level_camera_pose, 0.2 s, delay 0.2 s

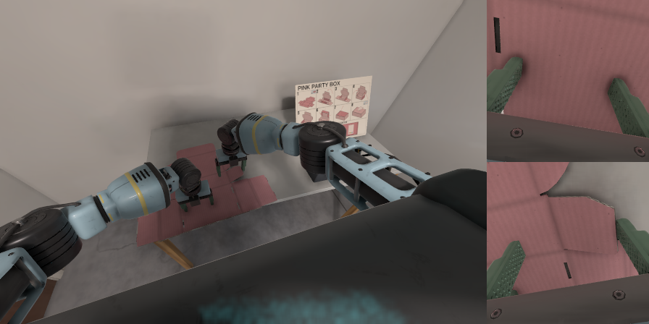R -52 591 471, -4 100 -2, 94 4 33, 96. L -174 621 324, 0 100 1, 96 0 29, 90. Base. Head -17 49. Camera 1416, 0 75 66, 100 0 0
R487648368496600498594504533096 L457655331500600501596500529090 B500500500 E500500

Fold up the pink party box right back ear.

R490654369495600497594506533095 L457659331500600502596500528090 E501500
